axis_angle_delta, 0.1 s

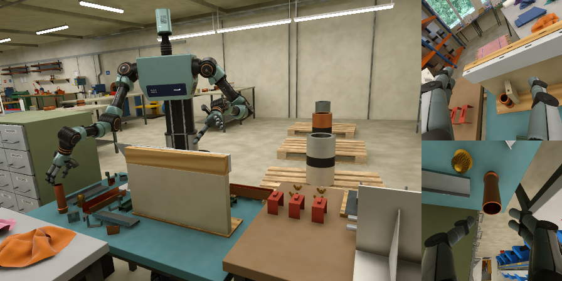R 550 -444 175, -5 -46 -88, 99 -10 0, 60, tips 0 -39 145, 12 38 147, -12 38 147. L 535 287 365, 91 -14 -39, -34 -79 -52, 126, tips 0 75 145, 12 -74 147, -12 -74 147. Base. Camera 1694 485 614, -96 -15 -23, -14 99 -6

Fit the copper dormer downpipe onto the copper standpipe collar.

right position: 0.0 0.0 -0.5; gripper: 6.0; thumb: 0.0 0.0 0.0; index: 0.0 0.0 0.0; middle: 0.0 0.0 0.0
left position: 0.0 0.0 0.0
base: 0.0 0.0 0.0
